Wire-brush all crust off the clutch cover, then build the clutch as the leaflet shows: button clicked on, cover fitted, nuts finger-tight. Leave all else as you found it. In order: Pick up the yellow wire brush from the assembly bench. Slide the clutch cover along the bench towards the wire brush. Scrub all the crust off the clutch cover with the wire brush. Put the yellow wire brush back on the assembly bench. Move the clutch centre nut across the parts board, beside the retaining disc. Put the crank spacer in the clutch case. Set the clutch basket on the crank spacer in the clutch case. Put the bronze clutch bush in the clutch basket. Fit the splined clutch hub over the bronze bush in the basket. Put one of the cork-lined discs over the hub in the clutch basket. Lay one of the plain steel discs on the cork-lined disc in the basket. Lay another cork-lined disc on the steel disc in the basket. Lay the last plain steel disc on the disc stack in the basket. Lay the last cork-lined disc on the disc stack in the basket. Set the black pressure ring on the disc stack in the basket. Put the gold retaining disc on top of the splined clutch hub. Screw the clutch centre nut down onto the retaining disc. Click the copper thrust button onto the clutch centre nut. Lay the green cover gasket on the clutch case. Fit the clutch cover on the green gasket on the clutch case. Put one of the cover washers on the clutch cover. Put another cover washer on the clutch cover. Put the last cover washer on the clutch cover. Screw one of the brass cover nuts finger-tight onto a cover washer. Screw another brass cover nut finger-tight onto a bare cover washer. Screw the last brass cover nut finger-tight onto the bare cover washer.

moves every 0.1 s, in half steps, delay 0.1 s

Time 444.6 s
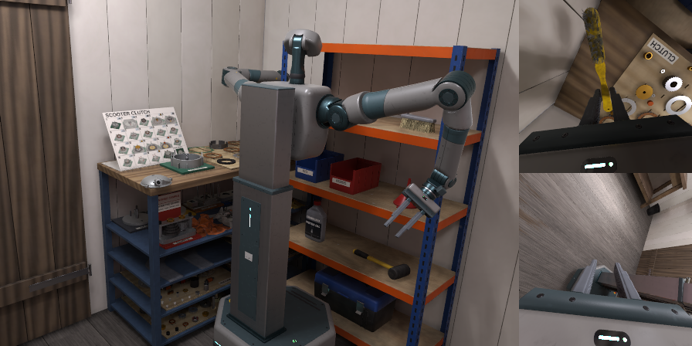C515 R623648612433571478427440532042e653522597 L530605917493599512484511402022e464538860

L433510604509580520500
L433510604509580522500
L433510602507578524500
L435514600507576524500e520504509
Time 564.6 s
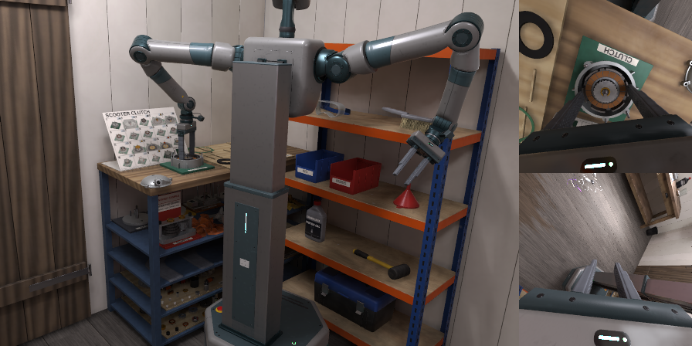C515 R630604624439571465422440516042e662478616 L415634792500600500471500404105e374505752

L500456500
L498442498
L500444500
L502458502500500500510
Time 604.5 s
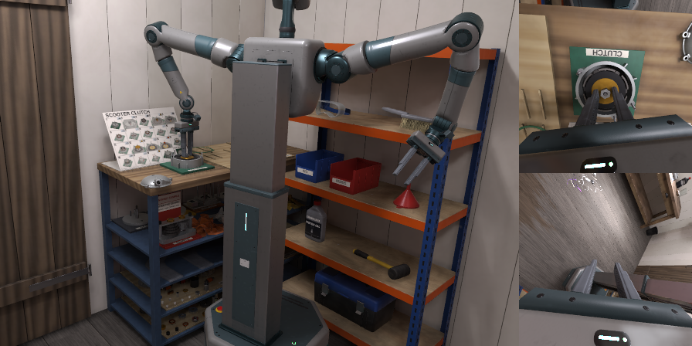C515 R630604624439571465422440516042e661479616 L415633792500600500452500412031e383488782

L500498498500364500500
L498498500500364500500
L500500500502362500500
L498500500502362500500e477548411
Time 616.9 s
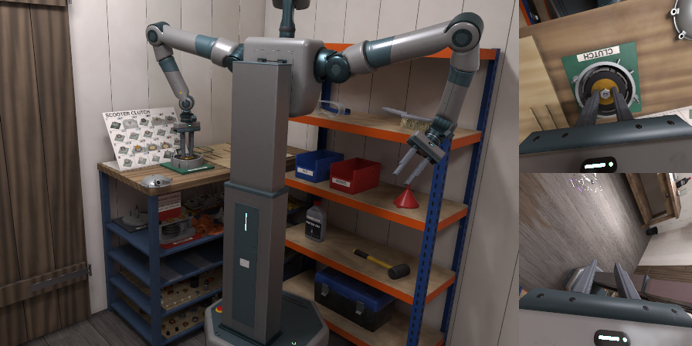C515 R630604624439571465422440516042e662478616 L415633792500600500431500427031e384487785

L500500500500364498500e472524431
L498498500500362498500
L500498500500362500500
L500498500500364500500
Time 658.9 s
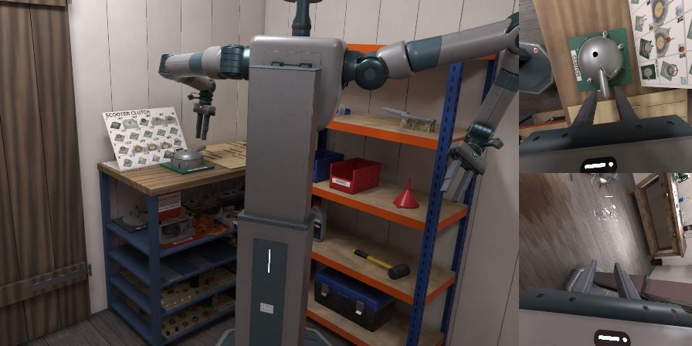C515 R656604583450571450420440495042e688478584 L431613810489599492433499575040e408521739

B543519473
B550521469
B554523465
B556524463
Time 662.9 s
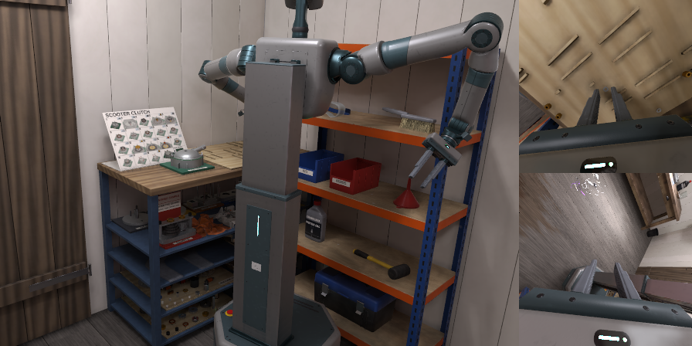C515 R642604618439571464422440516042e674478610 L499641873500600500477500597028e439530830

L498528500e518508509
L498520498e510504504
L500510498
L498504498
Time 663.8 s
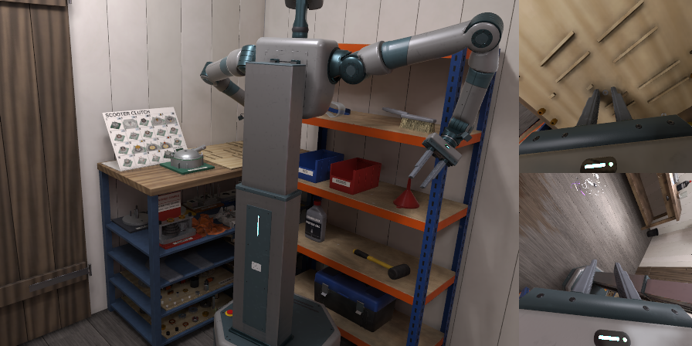C515 R642604618439571464422440516042e674478610 L499645873500600500477500597016e441532831

hold
hold
hold
hold
hold
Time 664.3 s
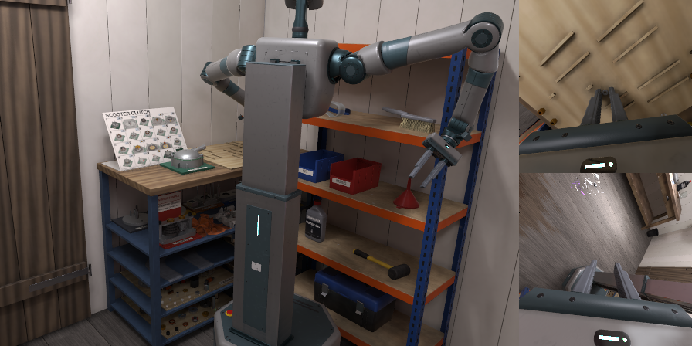C515 R642604618439571464422440516042e674478610 L499646873500600500477500597019e441532831

hold
hold
hold
L498500498
hold
hold
L498500498500500500481
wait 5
L498490500
L496478498
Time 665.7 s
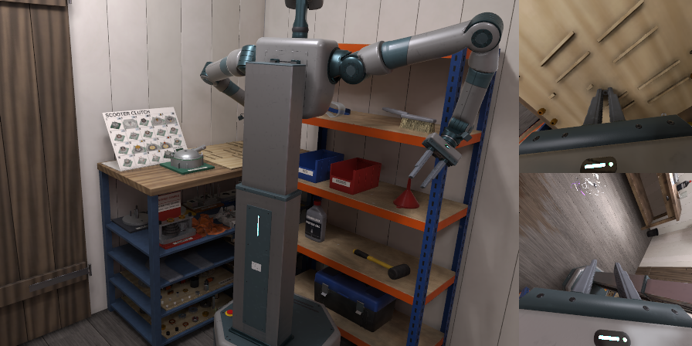C515 R642604618439571464422440516042e674478610 L499646873500600500477500597013e441532831

L484456487
L467438475500502500500
L437428456500506500500
L416428439500510500500
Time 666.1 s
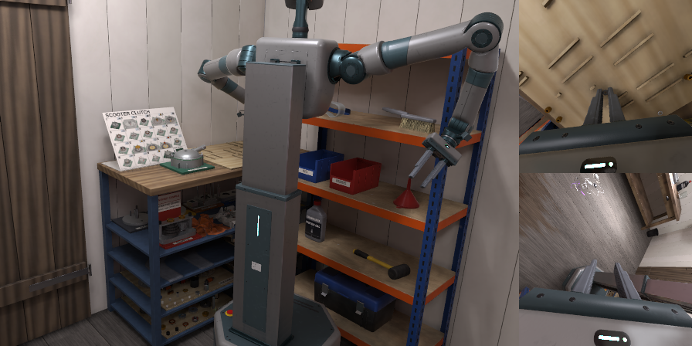C515 R642604618439570464422440516042e674478610 L496639871500600500477500597013e436528828

L396438427498516500500
L391448420498520500500
L385458418498522500500
L385462416498524500500
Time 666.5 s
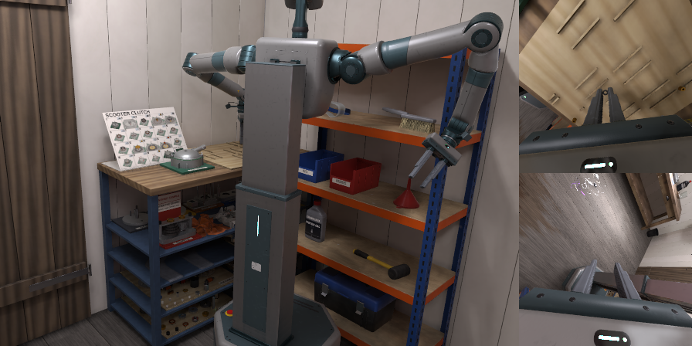C515 R642604618439571464422440516042e674478610 L479628859500600501486499599013e418520816

L383464416498524500500
L383466414498524500500e419452391
L383466416498522500500e428454384
L383468416500522500500
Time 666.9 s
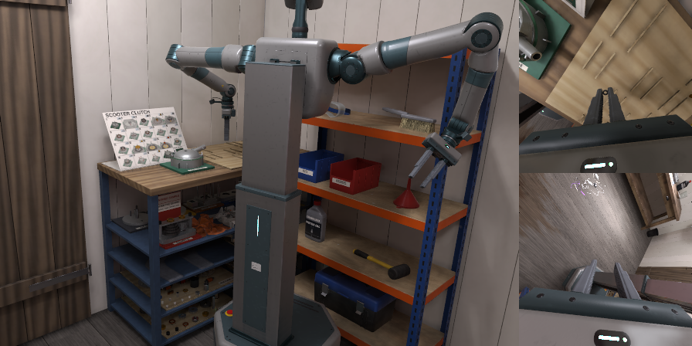C515 R642604618439571464422440516042e674478610 L458621844500600500501500600013e402511796

L383474414500524500500
L381484412498524500500
L381492414498524500500e466450387
L381498416500522500500e474456389
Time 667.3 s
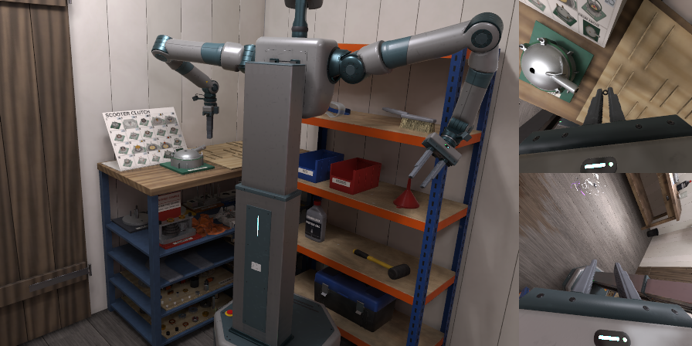C515 R642604618439571464422440516042e674479610 L437616828500600500516500599013e392501774

L381504414500522500500e481458395
L381508414500522502500e489462408
L385518418500524502500e493470420
L394524427500522500500e496478438
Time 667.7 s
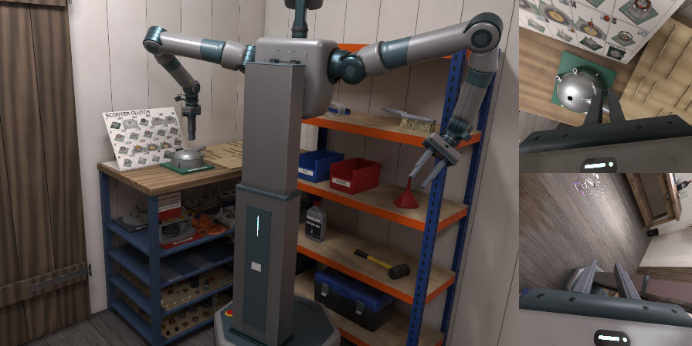C515 R642604618439571464422440516042e674479610 L415617813500600500530500595013e388494755

L418526443500518500500e497490458
L443520460500512500500e499494474
L471510479e499500484
Le500500496
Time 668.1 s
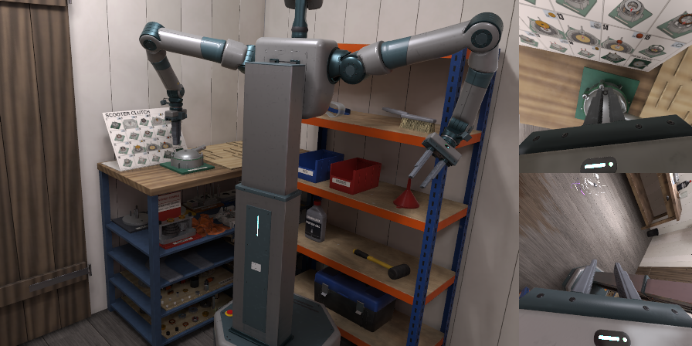C515 R642604618439571464422440516042e674478610 L399621801500600500541500591013e388491746

hold
hold
hold
hold
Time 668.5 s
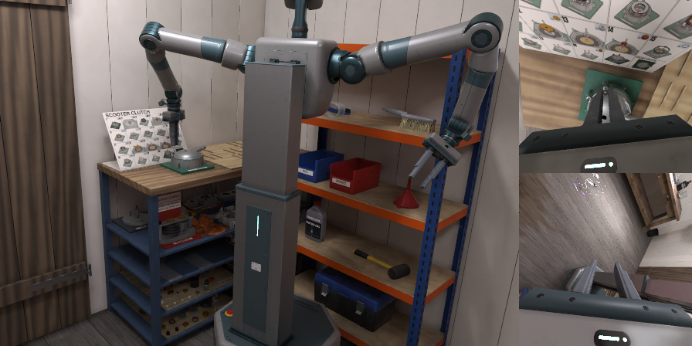C515 R642604618439571464422440516042e674479610 L398622800500600500542500591013e388491745

hold
L500500500
L502500502
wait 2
L500500500
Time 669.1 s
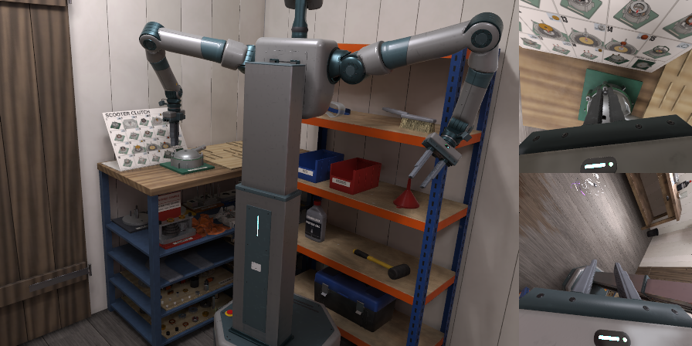C515 R642604618439571464422440516042e674479610 L398622801500600500542500591013e388491745

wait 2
L500506500
L502512498
L502522496
L502530496
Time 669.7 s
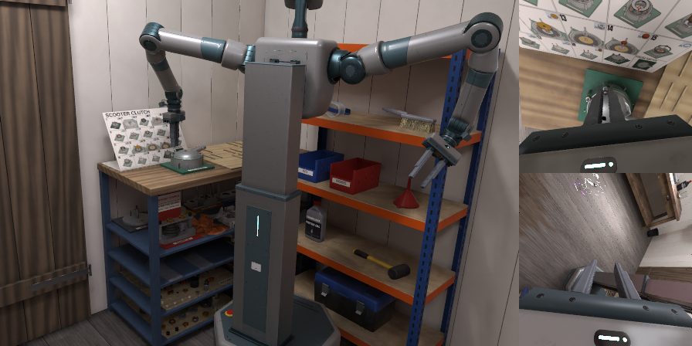C515 R642604618439571464422440516042e674479610 L398623800500600500542500591013e387491746

L502534496e498522514
L502530498e498522512
L500522500
L500516498
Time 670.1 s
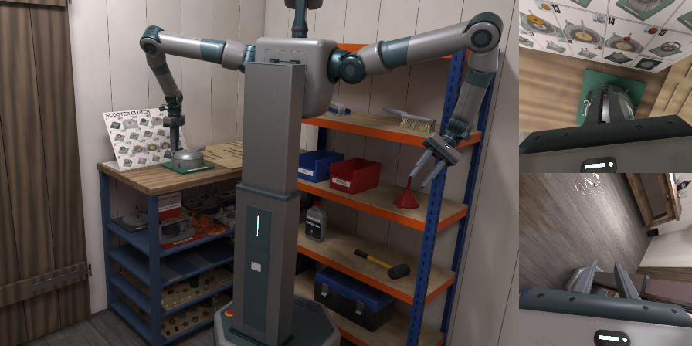C515 R642604618439571464422440516042e674478610 L399629800500600500542500591013e387495748

hold
hold
hold
hold
L500502500498500500514
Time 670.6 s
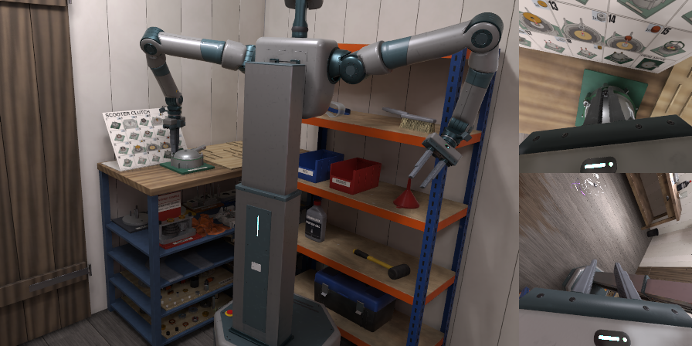C515 R642604618439571464422440516042e674479610 L398630800500600500542500591013e387496749

L500502500498500500505
hold
hold
L502494500
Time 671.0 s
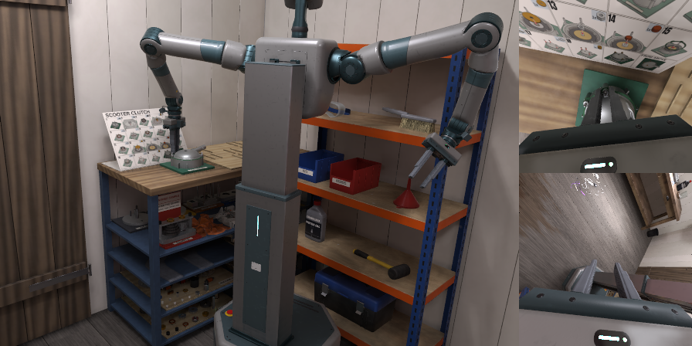C515 R642604618439571464422440516042e674479610 L398631800500600500542500591018e387496750

L502486498
L500476498
L500464498
L500462500
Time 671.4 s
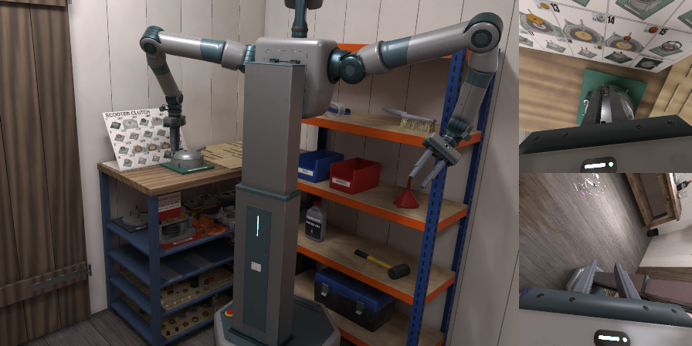C515 R642604618439571464422440516042e674478610 L399628800500600500542500591018e387495749

L500466500
L508474504500500500510
L520480509500502500500
L545480523500504500500e502500514
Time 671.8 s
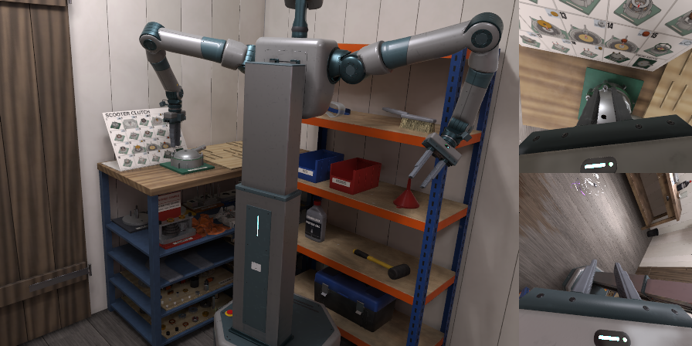C515 R642604618439571464422440516042e674479610 L399622800500600500542500591028e387491746

L575472538500508500500e503504530
L598468555500510500500e504508548
L610470568500510500500e506516566
L614478576500512500500e509528582
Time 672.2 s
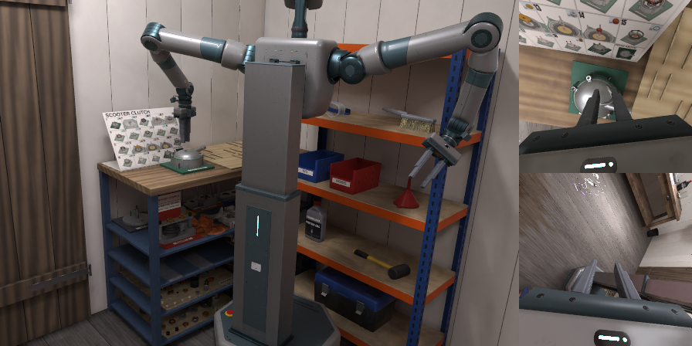C515 R642604618439571464422440516042e674479610 L413617808500600500546500589028e388491750

L613486582500512500500e513538592
L613492584500512500500
L613498584500510500500
L615504580500512500500
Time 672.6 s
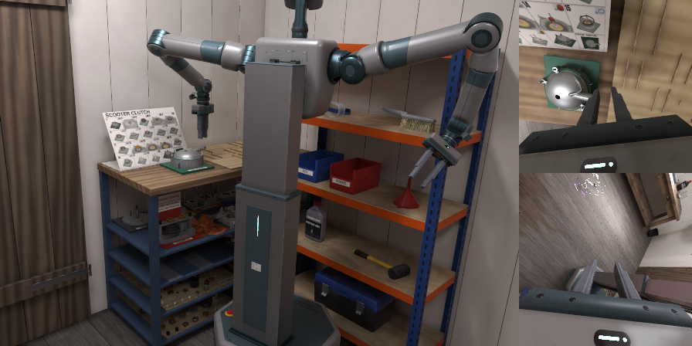C515 R642604618439571464422440516042e674479610 L434615823499600500553501585028e390497767

L618512576502512498500
L620518574502512498500
L620522572500510500500
L620524572500510500500
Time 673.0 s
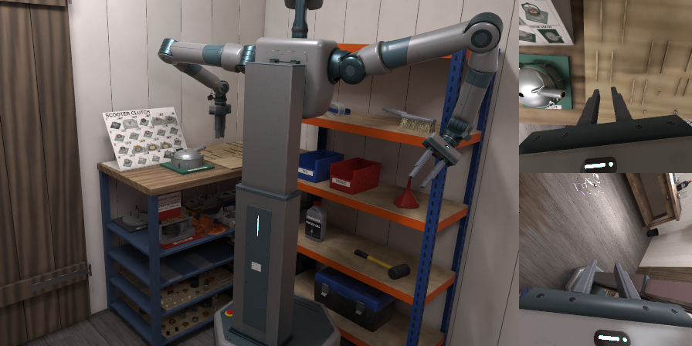C515 R642604618439571464422440516042e674479610 L455617837500600500559500581028e397506788

L620524572502512500500
L618524570502512498500
L618522570502512498500e589548595
L618524568502512500500e595540591
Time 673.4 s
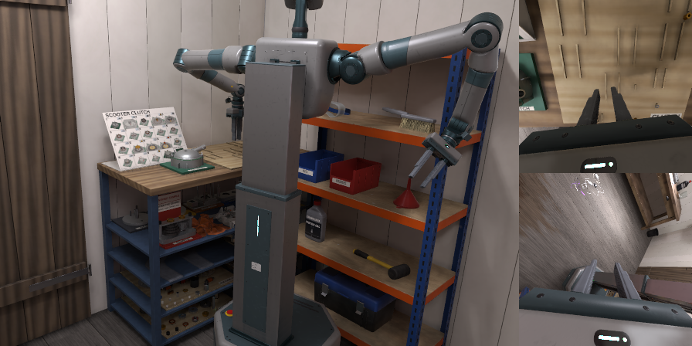C515 R642604618439571464422440516042e674479610 L477622851500600499564501577028e411516808

L620524566502512500500
L622528554502510500500
L625532536502510500500
L627536518502510500500
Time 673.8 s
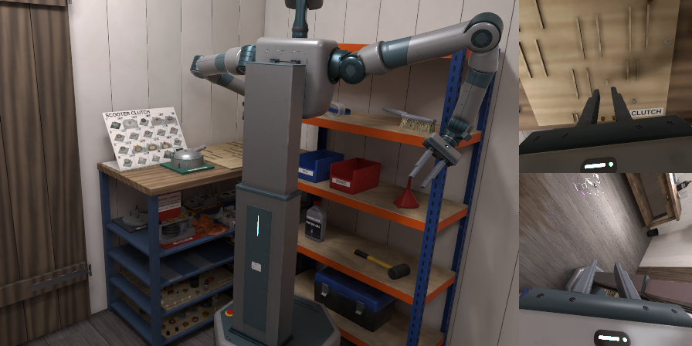C515 R642604618439571464422440516042e674478610 L499627862499600499570501572028e429524824

L624538504
L606532499500504498500
L578524497
L546514497
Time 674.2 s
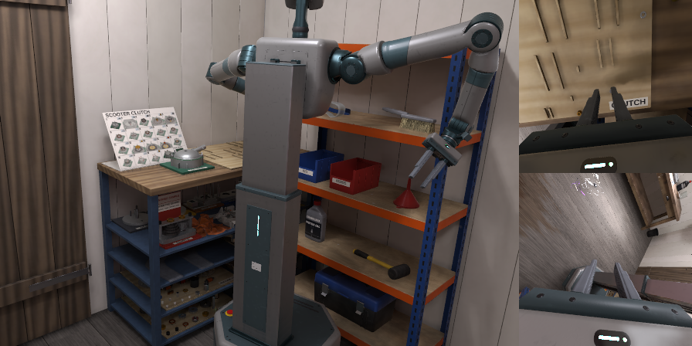C515 R642604618439571464422440516042e674478610 L521634864499600499572501569028e447532834

L520506497
hold
hold
hold
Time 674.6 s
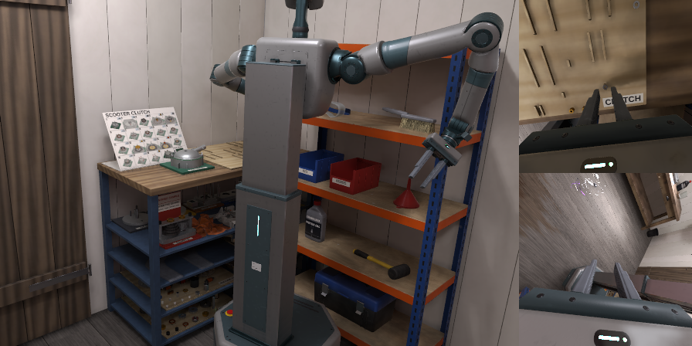C515 R642604618439571464422440516042e674478610 L525635864500600499573501569028e452534836

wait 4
L496498498
hold
hold
hold
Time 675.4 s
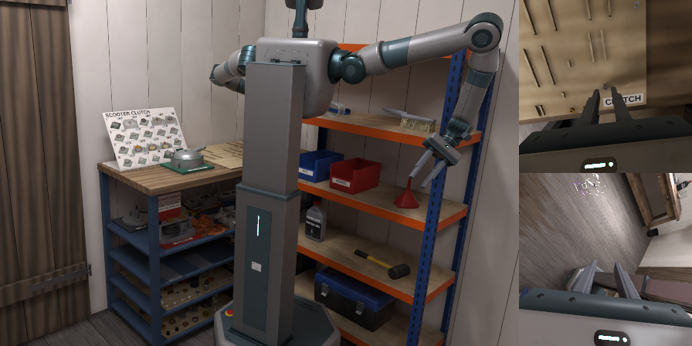C515 R642604618439571464422440516042e674478610 L525635864500600500573500569028e452534836

L498512500e510500504
L496524502
L496538502502502500500
L496544502
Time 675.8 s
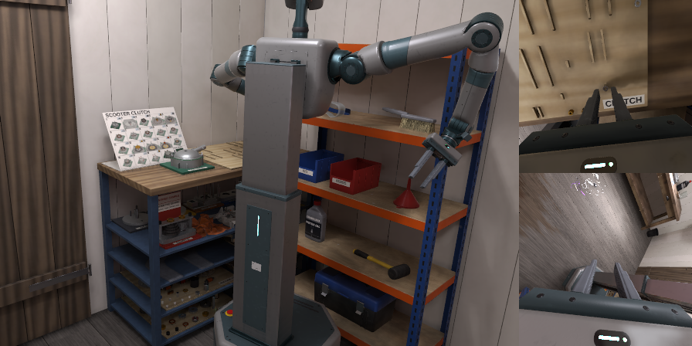C515 R642604618439571464422440516042e674478610 L525638864500600500573500569028e453534836

L496538500
L496522500
L498510500
hold
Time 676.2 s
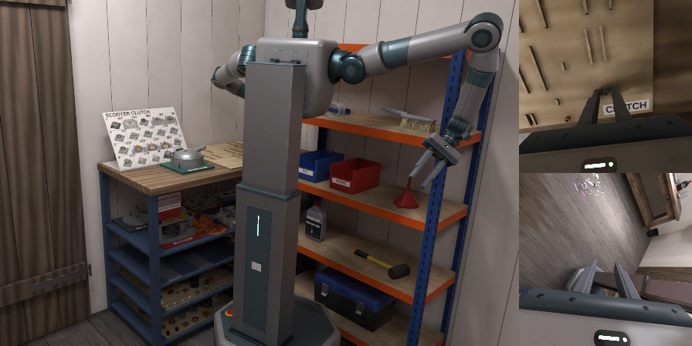C515 R642604618439571464422440516042e674478610 L524644864500600500573500568028e454537836

hold
hold
L498498498500500500472
hold
hold
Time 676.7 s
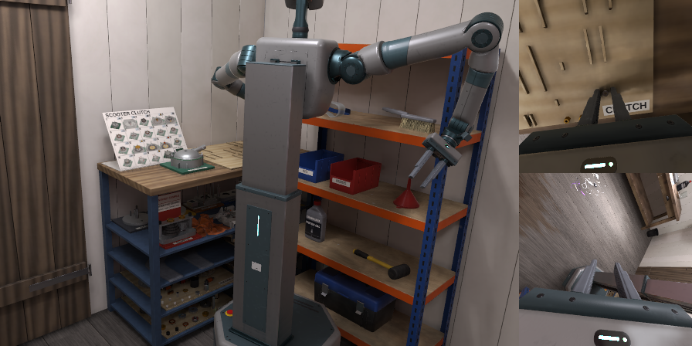C515 R642604618439571464422440516042e674478610 L524645864500600500573500568013e455537836

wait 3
L498488500
L494476500
L476458497
L452446494500498500500
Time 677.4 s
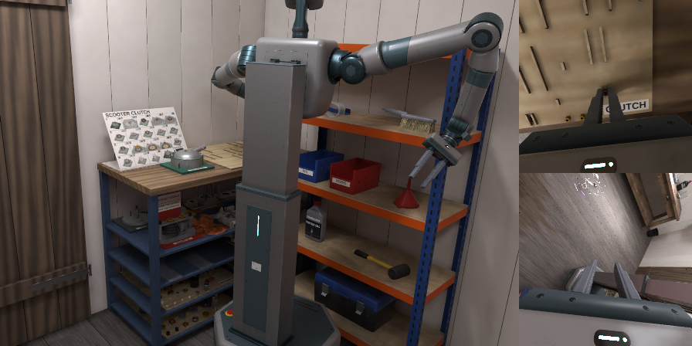C515 R642604618439571464422440516042e674478610 L524643864500600500573500568013e454537836

L416438493500492500500
L390438492498486500500
L372442484498478500500
L369448470498472500500
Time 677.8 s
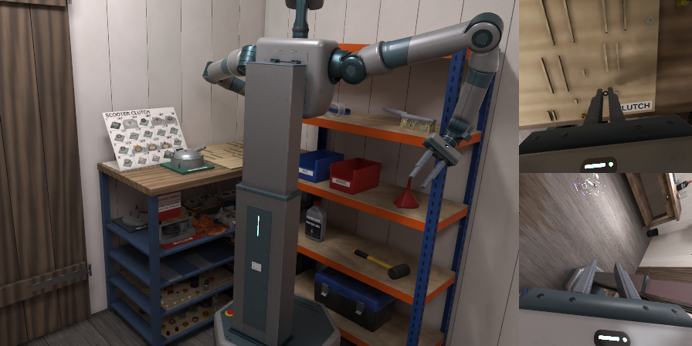C515 R642604618439570464422440516042e674478610 L512633864500600501570500571013e441530831

L374458450500468500500
L378466432500466500500
L381472420498466500500
L381474414498466500500
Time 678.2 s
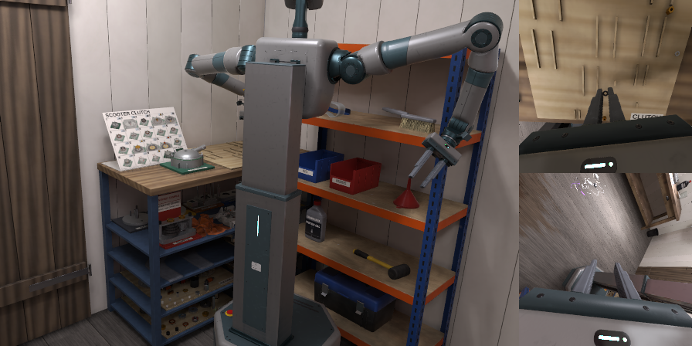C515 R642604618439571464422440516042e674478610 L488624856500600501555499583013e421522818

L381476412498466500500
L381476412498464500500
L383476412498464500500e426448390
L383476412498466500500
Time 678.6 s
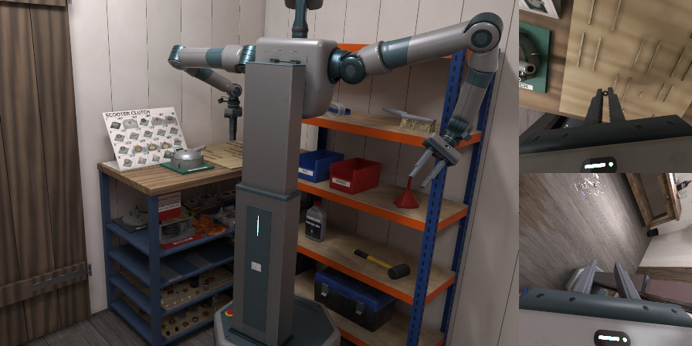C515 R642604618439571464422440516042e674478610 L467620840500600501536499593013e404511800

L383476410498466500500
L383478410498466500500
L383482408500466502500e458444373
L387488408500466502500
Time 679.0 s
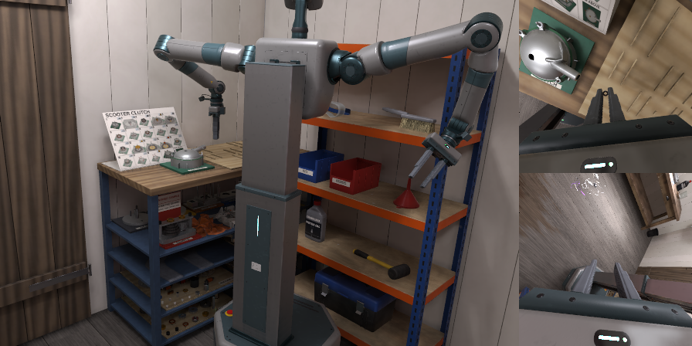C515 R642604618439571464422440516042e674479610 L446616824500600500514500599013e393501777

L389496404500466500500
L389504400498464500500
L389510402498464500500e490460388
L389516406500466500500e495472396
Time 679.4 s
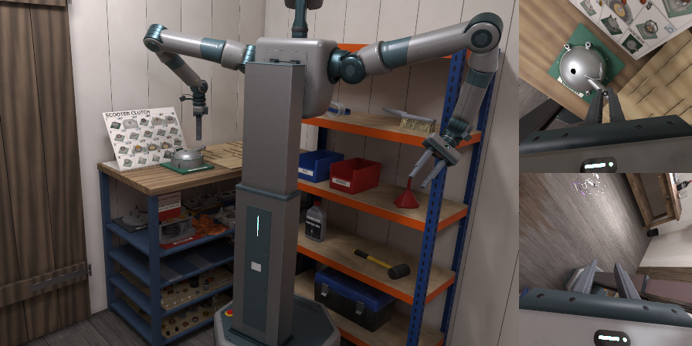C515 R642604618439571464422440516042e674479610 L425615806500600500492500600013e389491755

L391524414500466500500e499482412
L394530425500468500500e500492430
L416528443500476502500
L441522464500484502500
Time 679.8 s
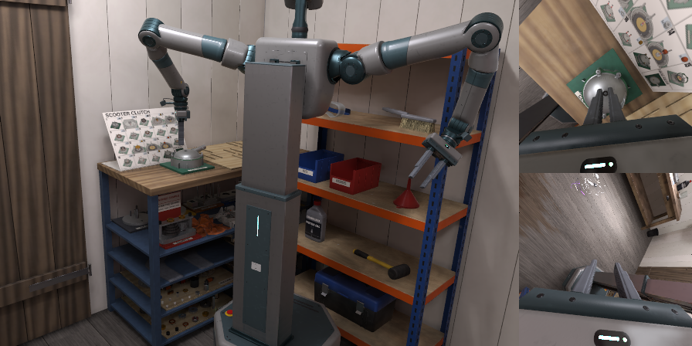C515 R642604618439571464422440516042e674479610 L406619790501600500471500596013e388487738

L471512483500492502500
L488504494
hold
hold
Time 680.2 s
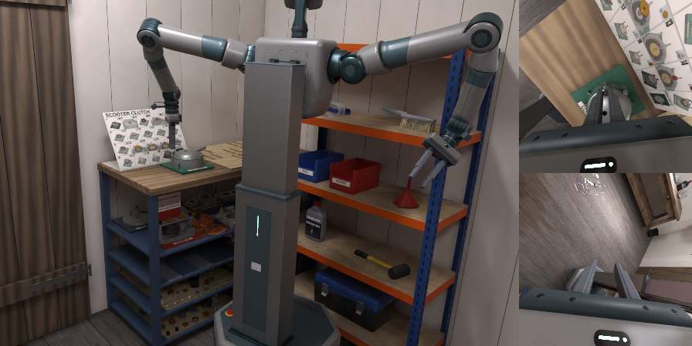C515 R642604618439571464422440516042e674479610 L398622785500600500464500593013e388488734

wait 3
L500500502
L502500502
hold
hold
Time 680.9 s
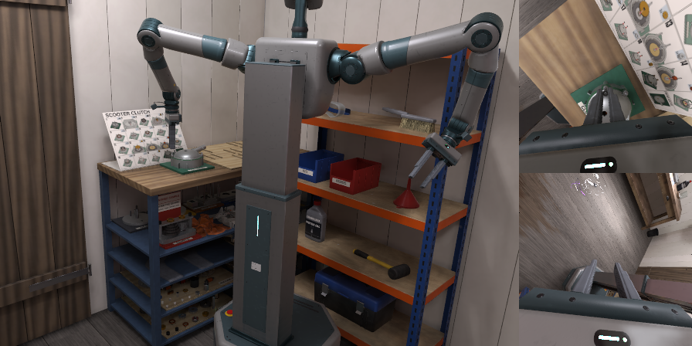C515 R642604618439571464422440516042e674479610 L398622785500600500464500593013e388488734

hold
L500504502
L498512502
L498522502
L496530500
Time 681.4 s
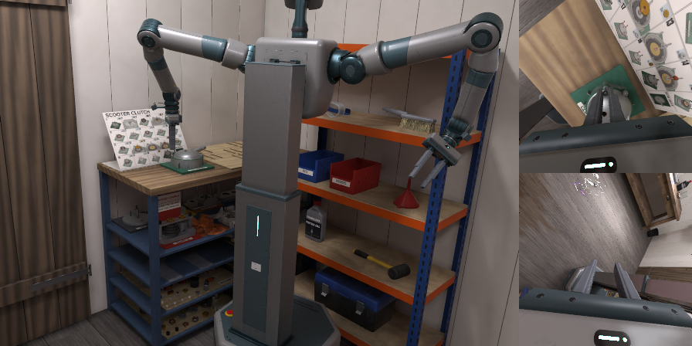C515 R642604618439571464422440516042e674479610 L398623786500600500464500593013e388488735

L498532502
L498530500
L500522502
L498514500
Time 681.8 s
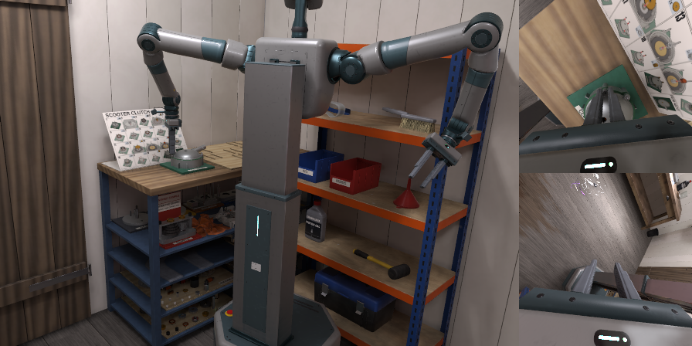C515 R642604618439571464422440516042e674479610 L398629786500600500464500593013e387492737

hold
L498502500
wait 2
L498500500500500500515
L498500500500500500505
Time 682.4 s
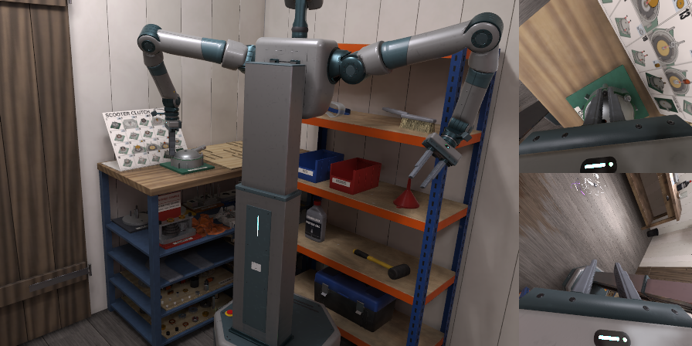C515 R642604618439571464422440516042e674479610 L398630786500600500464500593013e387494738

hold
hold
hold
hold
L502494500
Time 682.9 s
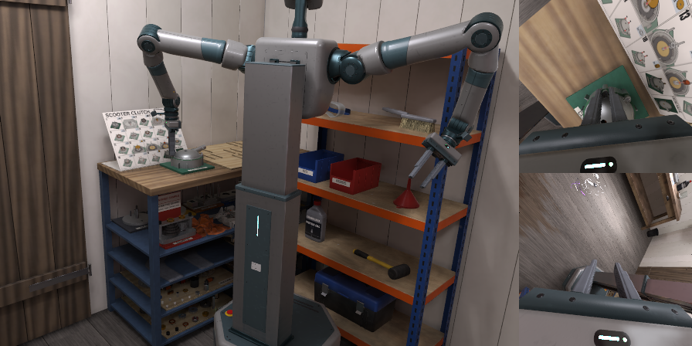C515 R642604618439571464422440516042e674479610 L397630786500600500464500593018e387494738

L500488500
L500476500
L500464500
L502460500
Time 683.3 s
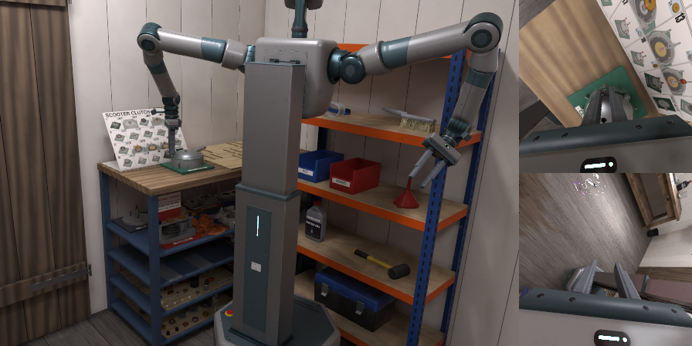C515 R642604618439571464422440516042e674479610 L397628786500600500464500593018e387492738

L500466500
L506476506500500500510
L515482517
L535480537e499502518
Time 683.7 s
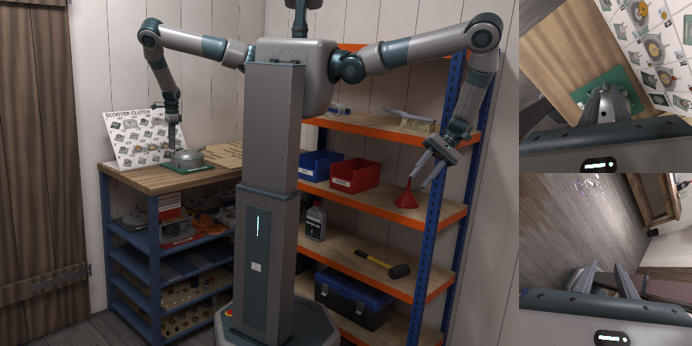C515 R642604618439571464422440516042e674479610 L398622786500600500464500593028e388488735

L556474562500502500500e499506538
L575472582e498514558
L587476595498504500500e499520580
L593484601e501530592
